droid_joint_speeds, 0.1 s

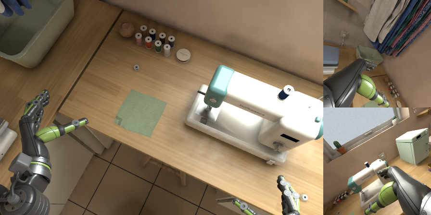R joints 68 57 -37 138 -134 88 -53, 472 -172 351, 59 66 -46, 75 -66 0, 96, tips 15 -12 123, 21 106 124, 4 106 125, -13 107 122, -28 104 102. L joints -43 113 80 138 54 -105 161, 441 310 415, 91 -14 -40, -15 -99 0, 96, tips 15 12 123, 21 -106 124, 4 -106 125, -13 -107 122, -28 -104 102. Torso joints 423. Camera 349 15 980, 32 15 -94, 43 -90 0

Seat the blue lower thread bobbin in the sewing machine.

[0.00, 0.00, 0.00, -0.03, 0.01, -0.01, -0.01, 0.00, 0.000, 0.000, 0.000, 0.000, 0.000, 0.000, 0.000, 0.000, 0.000, 0.000, 0.000, 0.000, 0.000, 0.000, 0.000, 0.00, 0.02, 0.00, 0.00, 0.03, -0.02, 0.02, 0.00, 0.000, 0.000, 0.000, 0.000, 0.000, 0.000, 0.000, 0.000, 0.000, 0.000, 0.000, 0.000, 0.000, 0.000, 0.000, 0.000]
